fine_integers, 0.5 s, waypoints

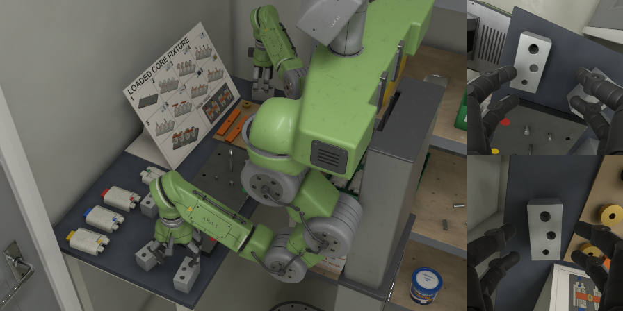R 460 -564 61, 0 1 -100, -28 96 0, 61, tips 18 -39 146, 18 38 147, -18 38 147, -18 -38 147. L 338 212 79, 1 0 -100, 93 36 1, 60, tips 18 38 147, 18 -38 147, -18 -38 147, -18 38 147. Base. Camera -235 961 1355, 34 -63 -70, -89 -46 -2
46047,-56379,6102,-4374,31066,72,6114,1843,-3871,14632,1842,3843,14651,-1842,3842,14651,-1842,-3844,14651,33831,21156,7934,17709,25840,118,6041,1842,3809,14658,1842,-3831,14663,-1842,-3837,14663,-1842,3832,14664,0,0,0

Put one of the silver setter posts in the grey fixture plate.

46104,-56299,6014,-4516,31060,128,6165,1843,-3885,14634,1842,3889,14657,-1842,3889,14656,-1842,-3889,14657,31153,21180,6293,21162,23198,29,6046,1842,3777,14655,1842,-3866,14666,-1842,-3867,14667,-1842,3863,14667,17,16,1
